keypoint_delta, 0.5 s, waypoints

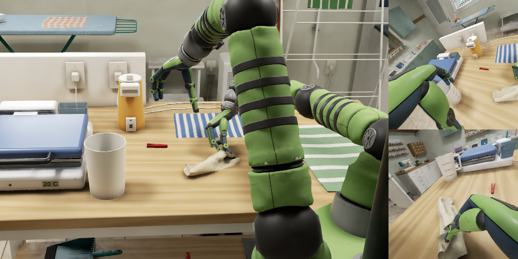R 130 889 1663, 22 71 -68, -97 9 -22, 0, tips 16 27 147, 15 44 144, 7 35 76. L -31 608 1423, 0 100 0, 77 0 -64, 118, tips 15 27 141, 23 -110 144, 6 -110 144. Camera 923, 1 44 90, 100 -3 0

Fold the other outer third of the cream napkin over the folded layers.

R507501503506499501494500499t499495500i500514500m500498505 L499500499
